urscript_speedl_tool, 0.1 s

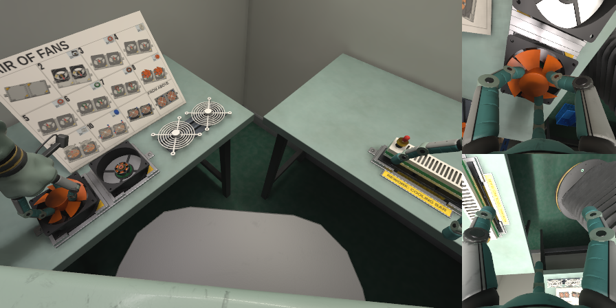R 377 349 171, 0 100 0, -99 0 -15, 142, tips 0 -82 147, 71 41 147, -71 41 147. L -402 479 212, -2 100 1, 100 2 10, 44, tips 0 21 146, 30 -17 146, -29 -18 146. Base. Camera 544, 0 82 58, 100 0 0

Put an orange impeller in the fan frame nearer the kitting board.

speedl(in_tool([0.000, 0.000, 0.000, 0.00, 0.00, 0.00]), a=5) # right
rq_move(0) # right
set_thumb([0.000, 0.000, 0.000]) # right
set_index([0.000, 0.000, 0.000]) # right
set_middle([0.000, 0.000, 0.000]) # right
speedl(in_tool([0.001, 0.003, 0.029, 0.00, 0.00, 0.00]), a=5) # left
rq_move(202) # left
set_thumb([0.000, 0.000, 0.000]) # left
set_index([0.000, 0.000, 0.000]) # left
set_middle([0.000, 0.000, 0.000]) # left
set_base([0.000, 0.000, 0.00])
